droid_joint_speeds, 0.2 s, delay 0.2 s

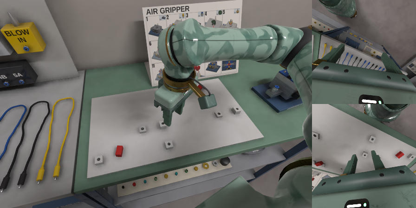R joints 91 55 -77 135 132 -121 100, 363 -206 969, 0 0 -100, -35 94 0, 43. L joints 37 146 -23 131 162 -85 32, 268 410 1123, 0 1 -100, 0 100 1, 110. Torso joints 285. Base. Head -29 49. Camera 156 -38 1318, 58 -32 -75, -48 -88 0

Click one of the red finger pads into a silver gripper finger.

[-0.12, -0.73, 0.02, -0.34, -0.04, -0.20, -0.29, 0.61, 0.00, 0.00, 0.00, -0.01, 0.00, -0.01, 0.00, 0.00, -0.002, 0.000, 0.000, 0.00, 0.00, 0.00]
